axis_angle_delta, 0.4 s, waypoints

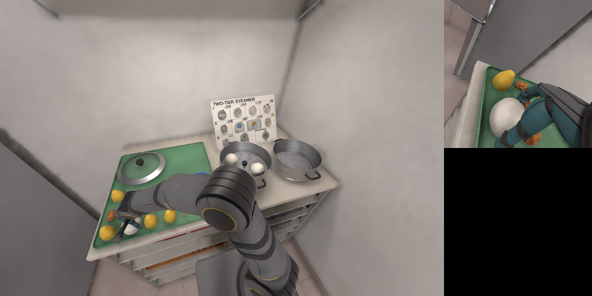R 353 404 39, 0 0 -100, 64 77 0, 78, tips 12 -6 104, 17 85 105, 4 84 105. Base. Camera 21 136 618, 73 -21 -65, -27 -96 0

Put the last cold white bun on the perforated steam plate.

position: 0.0 0.0 -1.1; rotation: 0.53 -0.82 -0.22 0.1; gripper: 7.8; thumb: 0.0 0.1 0.0; index: 0.0 -0.1 0.0; middle: 0.0 0.0 0.0
base: 0.0 0.0 0.0
